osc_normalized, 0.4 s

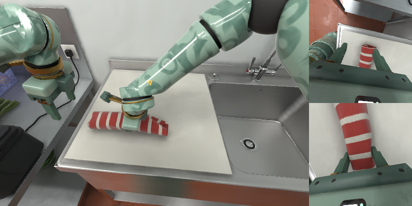R 468 21 65, 37 19 -91, 91 -26 32, 57. L 469 199 182, 6 17 -98, 96 -28 1, 70. Base. Head -10 46. Camera 146 -15 480, 69 -13 -72, -18 -98 0

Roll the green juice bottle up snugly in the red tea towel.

[0.034, 0.000, -0.002, 0.184, 0.620, 0.002, 0.07, 0.000, 0.000, 0.000, 0.000, 0.000, 0.000, -0.27, 0.000, 0.000, 0.000, 0.000, 0.000]
